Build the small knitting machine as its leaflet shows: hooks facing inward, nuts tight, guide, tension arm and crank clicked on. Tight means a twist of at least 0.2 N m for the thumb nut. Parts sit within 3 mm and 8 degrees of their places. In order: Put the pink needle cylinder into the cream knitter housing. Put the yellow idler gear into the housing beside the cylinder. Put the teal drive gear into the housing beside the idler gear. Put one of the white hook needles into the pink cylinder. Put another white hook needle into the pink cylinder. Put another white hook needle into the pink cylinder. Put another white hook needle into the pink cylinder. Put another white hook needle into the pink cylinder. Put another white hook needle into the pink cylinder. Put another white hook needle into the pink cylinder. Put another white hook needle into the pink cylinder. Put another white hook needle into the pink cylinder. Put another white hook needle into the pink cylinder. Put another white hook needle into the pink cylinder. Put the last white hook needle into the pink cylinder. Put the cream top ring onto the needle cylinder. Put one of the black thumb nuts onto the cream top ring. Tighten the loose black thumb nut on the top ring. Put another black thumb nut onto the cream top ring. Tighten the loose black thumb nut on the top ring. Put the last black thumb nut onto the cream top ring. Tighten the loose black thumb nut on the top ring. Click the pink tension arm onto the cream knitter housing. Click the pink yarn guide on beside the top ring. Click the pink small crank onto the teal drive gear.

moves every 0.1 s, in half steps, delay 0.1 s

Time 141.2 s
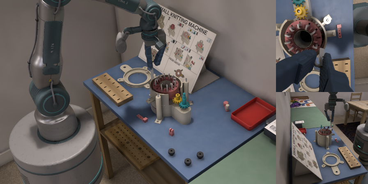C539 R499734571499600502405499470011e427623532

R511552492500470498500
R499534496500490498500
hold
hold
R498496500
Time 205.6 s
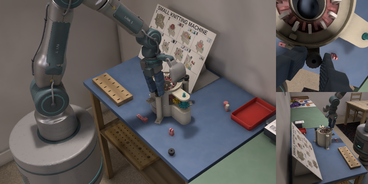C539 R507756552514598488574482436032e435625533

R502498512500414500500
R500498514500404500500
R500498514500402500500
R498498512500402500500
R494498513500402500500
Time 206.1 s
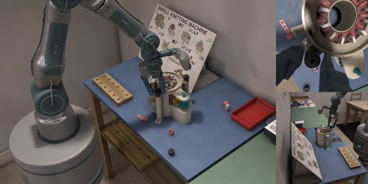C539 R508756555519598501598481509032e433624531

R492498511502402500500
R490496512502402500500
R487498510500400500500
R485498508500394500500
R483498507500388500500
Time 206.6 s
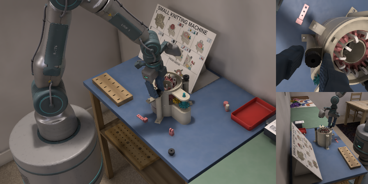C539 R506756558511598515553482583032e434624529

R482496505500384500500
R480498499500380502500
R481498495500378502500
R481498493500378502500
R484498488498380500500
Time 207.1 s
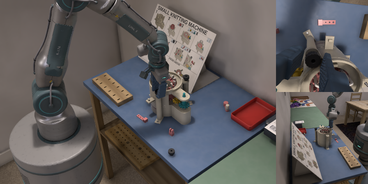C539 R502756558492598516451482585032e439626529

R486498486498380500500
R489498483498380500500
R493498483498380500500
R497498482498380500500
R501498482498378500500
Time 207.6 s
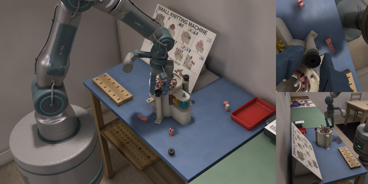C539 R499756554483599499402483494032e442628532

R506498483498378500500
R508498487498380500500
R512498488498380500500
R515498492498380500500
R516496496498380498500
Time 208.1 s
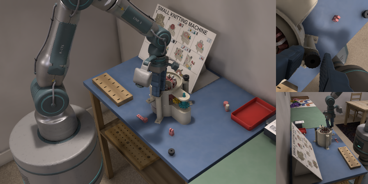C539 R502756551493598484463482409032e441628535

R514496500500388498500
R510496502500404498500
R507498503500432500485
R501498506500466500500
R497498505500506498500
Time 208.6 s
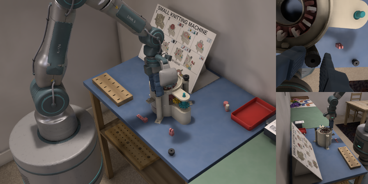C539 R505756551508598484541482411029e437626534

R494496499500546498500
R490496498502578500500
R486496498502604500500
R484496500500618500490
R484496504500622500500
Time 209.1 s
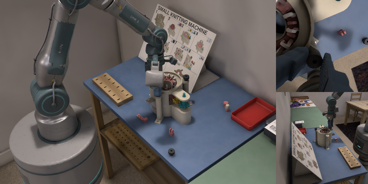C539 R503756551500598482496482402025e439627535

R487496506500622500500
R487496510502622500500
R490496512502622498500
R494496513500622498500
R496496513502622500500
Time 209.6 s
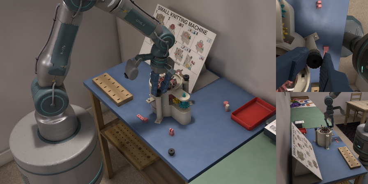C539 R500756554483598494406482471024e443629534

R500496514502620498500
R502496514502620498500
R506496511500622498500
R508496511500622500500
R511496508500620500500
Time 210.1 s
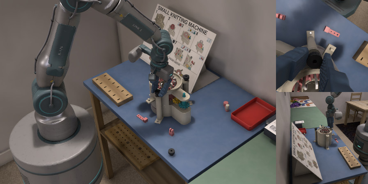C539 R501756557488598513433482572024e442628530

R513496504502620498500
R512496502502622498500
R514496498500620498500
R512496496500614500500
R511496492500608500500
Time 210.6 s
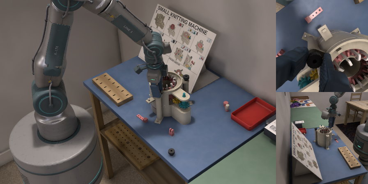C539 R504756558505598517524482595024e436625529

R509496491500602498500
R507496491500600498500
R504496489502598498500
R502496488502596498500
R500496488502596498500
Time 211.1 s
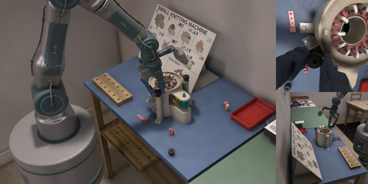C539 R507756556518598505594482528024e433624530

R498496488502600498500
R498496486502600498500
R496496488502594498500
R495496491500584498500
R495496493500554498500
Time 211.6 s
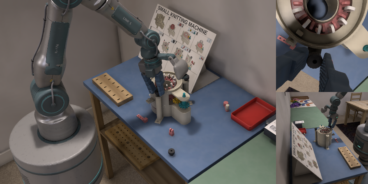C539 R506756553516598490582482445024e434625533

R497496496500522498500
hold
hold
R502496498500500500510
R505496495500496500508
R508494499500468498500
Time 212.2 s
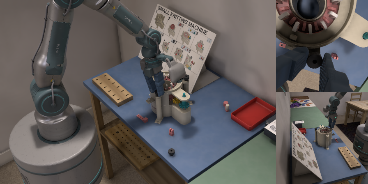C539 R506756552514598488572482433028e435625533

R503496506500436500500
R500498512500414500500
R500498514500404500500
R500498514500402500500
R498498512500402500500
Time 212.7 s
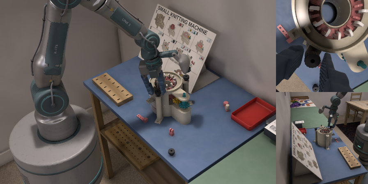C539 R508756554519598498598481492032e433624531

R496498513500402500500
R492498511500404500500
R490498512502404500500
R487498510502400500500
R485496508500394500500
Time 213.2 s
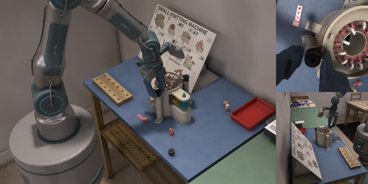C539 R507756558514598513568481571032e434624529

R483498507500388500500
R481498505500382502500
R480498499500380502500
R481498497500378500500
R481498493500378500500
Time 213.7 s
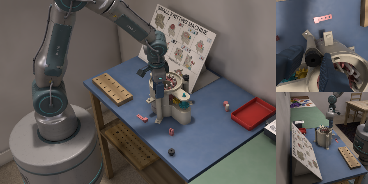C539 R502756559496598517471482594032e438626529

R484496488498378500500
R485498484498380502500
R489498483498380502500
R495498482498380500500
R497498482498380500500
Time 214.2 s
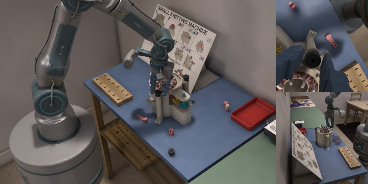C539 R499756555483598503403483515032e442628532

R502498484498380500500
R506498483498380500500
R508498487498380500500
R512496488498380500500
R515496492500378498500
